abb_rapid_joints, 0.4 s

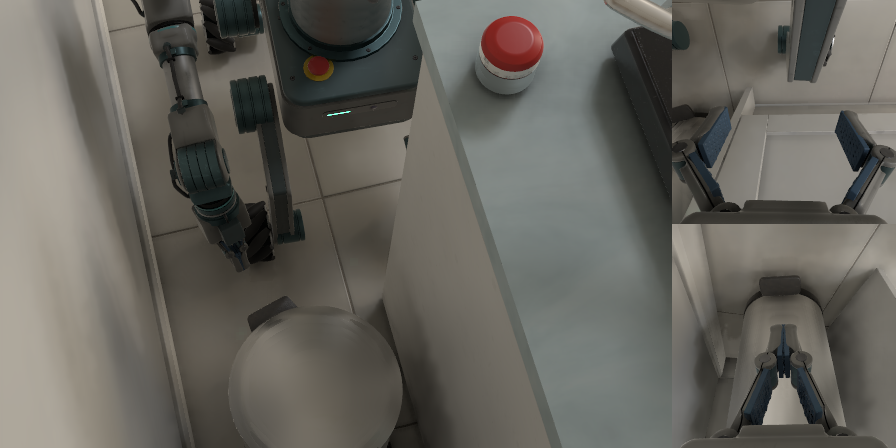R joints -3 6 0 119 12 -61 -18, 343 -230 260, 36 12 -93, -32 95 0, 0. L joints -3 4 -25 132 -12 -97 21, 245 123 323, 0 0 -100, 0 100 0, 96. Torso joints 9. Base. Camera 944 -212 1910, -36 8 -93, 19 98 1
T_ROB_R: MoveAbsJ [-3.2,6.3,0.1,119.1,12.1,-61.2,-17.8], vmax, fine, tool0;
T_ROB_R: g_MoveTo 0.0;
T_ROB_L: MoveAbsJ [-3.3,4.3,-25.1,132.1,-11.5,-96.6,21.5], vmax, fine, tool0;
T_ROB_L: g_MoveTo 96.0;
Set_torso [9.2];
Set_base [0.0,0.0,0.0];

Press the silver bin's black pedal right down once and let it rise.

T_ROB_R: MoveAbsJ [-1.7,6.1,-0.3,116.5,11.8,-60.2,-18.0], vmax, fine, tool0;
T_ROB_L: MoveAbsJ [-3.3,4.3,-25.1,131.8,-11.5,-96.5,21.5], vmax, fine, tool0;
Set_base [0.0,-0.1,0.0];
